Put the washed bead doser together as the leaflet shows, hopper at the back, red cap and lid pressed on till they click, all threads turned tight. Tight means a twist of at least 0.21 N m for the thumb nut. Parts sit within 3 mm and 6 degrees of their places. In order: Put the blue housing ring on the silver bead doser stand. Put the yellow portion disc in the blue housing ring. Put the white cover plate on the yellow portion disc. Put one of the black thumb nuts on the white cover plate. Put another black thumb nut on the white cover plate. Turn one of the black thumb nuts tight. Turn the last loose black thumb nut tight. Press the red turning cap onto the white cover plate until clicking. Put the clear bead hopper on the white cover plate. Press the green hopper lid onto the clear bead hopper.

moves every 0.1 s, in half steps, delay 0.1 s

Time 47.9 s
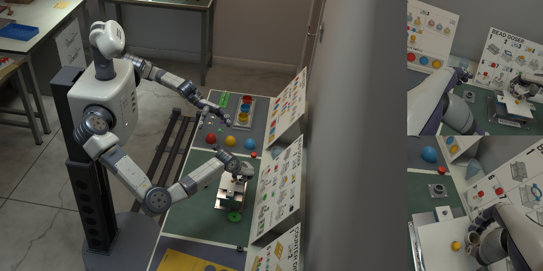C540 R544821566497600506585499553020t515528624i523563625m506563625r490543556l478541551e462780497 L516794623515559421402500481096t515519620i521387620m504387621r487387618l472389598e429779718

R500502500
R500504500
R500506500
R500508500
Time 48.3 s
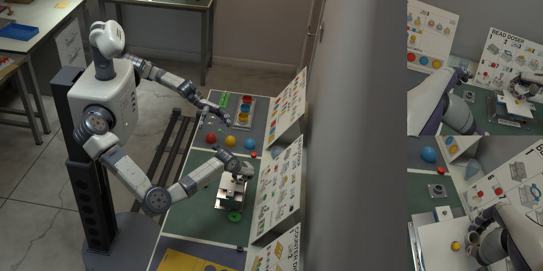C540 R544822566498600506585499553020t515528624i523563625m506563625r490543556l478541551e462780497 L516794623515559421402500481096t515519620i521387620m504387621r487387618l472389598e429779718

hold
hold
hold
R498500499500502500500
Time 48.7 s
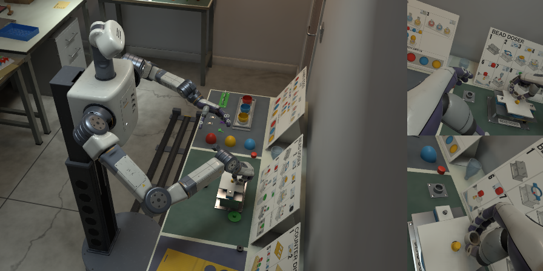C540 R544822566497600506585499553020t514528624i523563625m506564626r490543556l478541551e462780497 L516794623515559421402500481096t515519620i521387620m504387621r487387618l472389598e429779718

R498496499
R498494499
R500492500
L500500500
